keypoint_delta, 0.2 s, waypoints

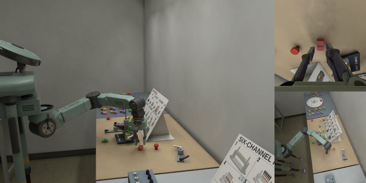R 6 575 1349, 5 98 20, -97 0 25, 35. Base. Camera 1478, 0 20 98, 100 2 0

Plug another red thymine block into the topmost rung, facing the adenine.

R499517501500500498500500498 B500501500
